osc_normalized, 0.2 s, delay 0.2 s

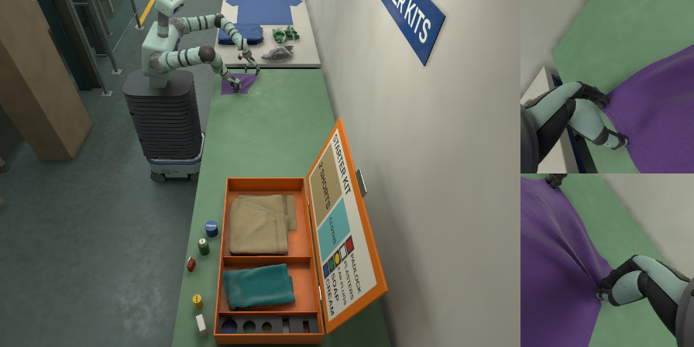R 503 -91 19, 0 0 -100, 100 -6 0, 0, tips 13 32 105, 18 42 105, 3 40 104. L 598 125 20, -22 0 -98, -97 6 22, 60, tips 12 -3 104, 17 -76 105, 4 -75 105. Base. Camera 655 -1917 1238, 0 67 -74, 100 0 0

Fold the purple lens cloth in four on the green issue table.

[0.003, 0.000, -0.002, 0.000, 0.000, 0.000, 1.00, 0.000, 0.000, 0.000, 0.000, 0.000, 0.000, 0.000, 0.000, 0.000, 0.003, 0.005, 0.079, 0.010, -0.016, -0.003, -0.34, 0.001, -0.045, 0.000, 0.003, 0.050, 0.002, -0.004, 0.042, -0.007, 0.000, 0.000, 0.000]
